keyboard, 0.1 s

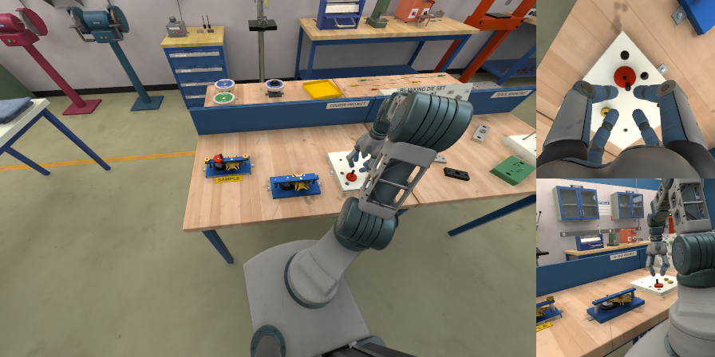R 404 597 525, -1 100 -1, -11 1 99, 42, tips 0 -30 158, 31 0 157, 0 31 157, -30 0 158. Base. Camera 684, 0 80 60, 100 0 0

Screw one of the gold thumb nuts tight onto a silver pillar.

> d18 f1 w5 q3
